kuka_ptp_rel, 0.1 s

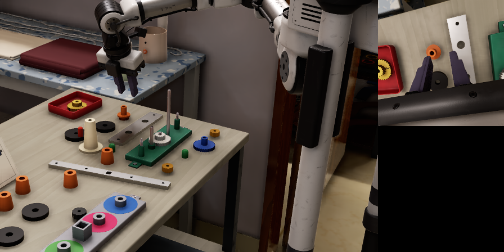R joints 39 103 -101 100 -93 91 134, 769 20 94, 10 -32 -94, -96 -29 0, 29. Torso joints 622. Base. Camera -397 1015 716, 62 -66 -43, -71 -70 4

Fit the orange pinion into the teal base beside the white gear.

PTP_REL {A1 -0.86, A2 -0.59, A3 -1.02, A4 -1.26, A5 -0.99, A6 -0.39, A7 -0.37}
